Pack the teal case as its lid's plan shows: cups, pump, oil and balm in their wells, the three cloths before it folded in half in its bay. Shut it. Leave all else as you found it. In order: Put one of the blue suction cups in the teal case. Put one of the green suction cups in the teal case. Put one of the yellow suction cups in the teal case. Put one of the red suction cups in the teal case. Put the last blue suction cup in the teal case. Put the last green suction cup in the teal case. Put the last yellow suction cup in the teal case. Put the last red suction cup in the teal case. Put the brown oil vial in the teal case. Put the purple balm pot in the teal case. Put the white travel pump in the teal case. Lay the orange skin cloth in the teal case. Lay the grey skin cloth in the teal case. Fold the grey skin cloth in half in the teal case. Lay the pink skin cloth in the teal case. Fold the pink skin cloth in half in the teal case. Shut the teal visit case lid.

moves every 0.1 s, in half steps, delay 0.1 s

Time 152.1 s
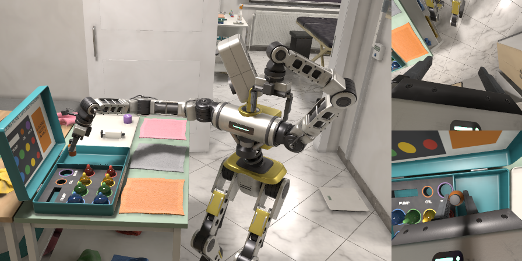C526 R374710618459591493484500599031e444679670 L569632558500600500582500443110e632612567

R485500405500490500500
R486504409500490500500
R490520427498490502500
R492536449498492502500
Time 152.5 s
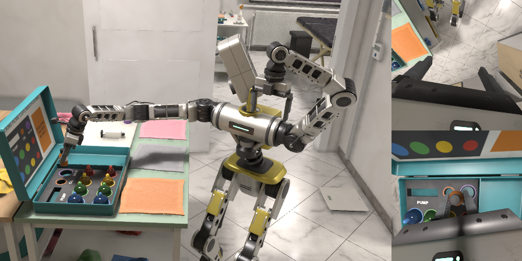C526 R371710600460591491477500597031e445677653 L569632558500600500582500443110e632612567

R495540474
R499530492
R500516500
hold
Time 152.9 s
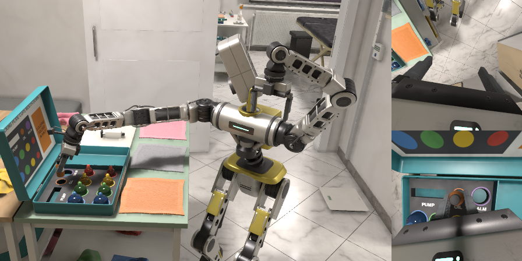C526 R370718593459591489474500596031e447679646 L569632558500600500582500443110e632612567

hold
hold
R498510502
R498522502
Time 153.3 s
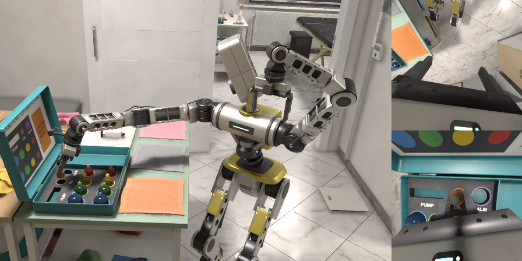C526 R370719593459591489474500596031e447680646 L569632558500600500582500443110e632612567

R498526500
R500524500
R502524500502498500500
R500524500
